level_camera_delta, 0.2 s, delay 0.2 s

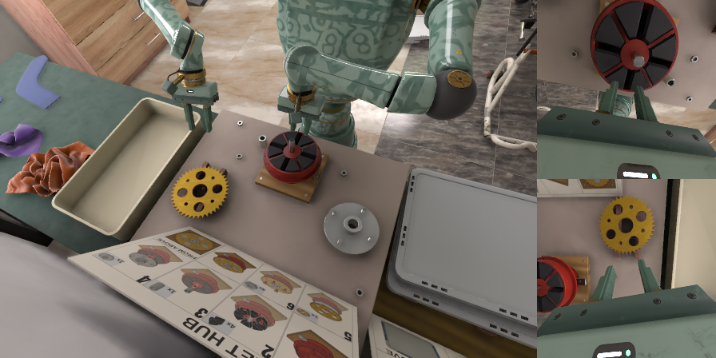R -242 566 496, -9 91 -41, -98 -1 20, 40. L 35 600 496, -1 100 -1, -91 -1 42, 29. Base. Camera 755, -8 87 49, 100 9 0

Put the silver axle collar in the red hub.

R586531533507425501500 L535447430488500505536 B500500500
